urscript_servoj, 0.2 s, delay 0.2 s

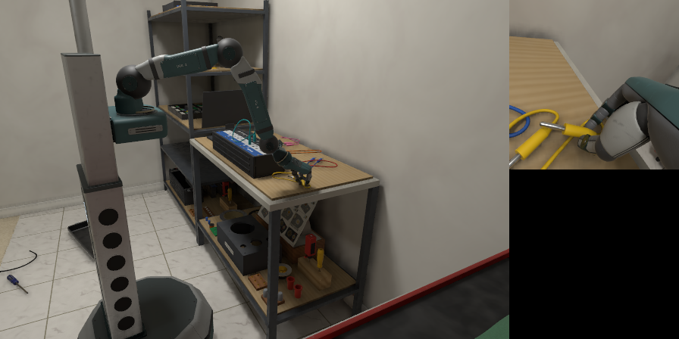R joints 26 68 95 -27 36, 637 -240 808, 35 22 -91, 60 -80 4, 3, tips 15 33 124, 16 57 125, 7 45 63. Torso joints 735. Base. Camera -190 -1230 1339, 48 80 -35, 86 -51 0
servoj([0.4453, 1.1810, 1.6499, -0.4777, 0.6219])
rq_move(247)
set_thumb([0.015, 0.033, 0.124])
set_index([0.016, 0.057, 0.125])
set_middle([0.007, 0.045, 0.063])
set_torso([0.735])
set_base([0.000, 0.000, 0.0000])

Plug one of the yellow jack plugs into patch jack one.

servoj([0.4546, 1.2347, 1.6903, -0.6976, 0.8859])
rq_move(255)
set_thumb([0.018, 0.048, 0.119])
set_index([0.018, 0.046, 0.121])
set_middle([0.007, 0.045, 0.064])
set_base([0.000, 0.000, 0.0001])
